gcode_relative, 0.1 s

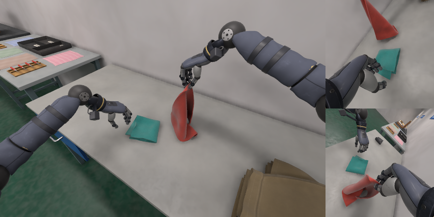R 627 -106 1074, 0 0 -100, 46 89 0, 1, tips 20 38 124, 22 56 126, 4 54 125, -12 49 122, -28 51 109. L 575 190 898, 0 0 -100, -52 86 0, 35, tips 15 -22 124, 21 -72 125, 4 -72 125, -13 -73 122, -28 -75 109. Base. Head 0 42. Camera 134 0 1388, 74 0 -67, 0 -100 0

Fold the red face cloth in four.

T1 G91 G1 X1.6 Y-0.9 Z-8.3 A0.0 B0.0 C2.7 S0.0
T2 G91 G1 X-1.4 Y-3.3 Z0.5 A0.0 B-0.1 C1.8 S35.7
